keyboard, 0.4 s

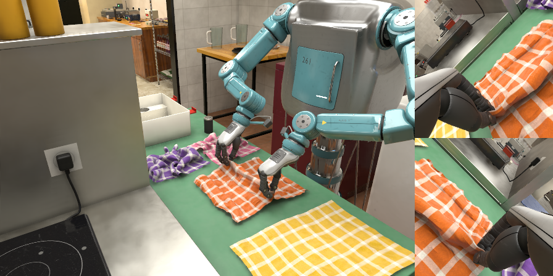R 54 554 950, -3 100 -2, -85 -4 -53, 0, tips 12 37 124, 17 51 125, 4 50 125. L 162 554 769, -3 100 -2, 87 4 50, 0, tips 14 -37 125, 21 -49 125, 4 -49 125. Base. Camera 601, -1 44 90, 100 3 0

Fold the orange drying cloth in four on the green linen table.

R> a9 r42 s7 k2 q1 j3 L> a8 r42 s4 k2 e1 j3
